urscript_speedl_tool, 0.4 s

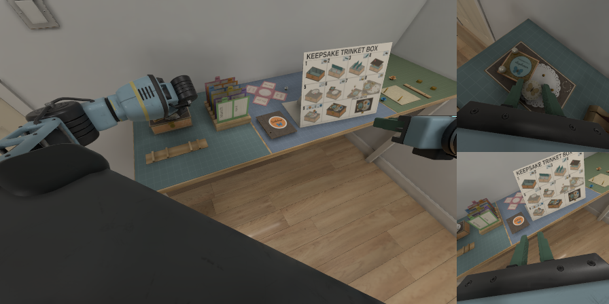R 348 245 267, 0 57 82, 100 0 0, 20. L -246 456 564, -50 76 42, 65 0 76, 39. Base. Head 25 53. Camera 533, 0 80 61, 100 0 0

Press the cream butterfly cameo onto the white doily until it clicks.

speedl(in_tool([0.000, 0.000, 0.000, 0.00, 0.00, 0.00]), a=5) # right
rq_move(209) # right
speedl(in_tool([-0.005, -0.001, 0.004, 0.00, 0.00, 0.00]), a=5) # left
rq_move(254) # left
set_base([0.000, 0.000, 0.000])
set_head([0.00, 0.00])
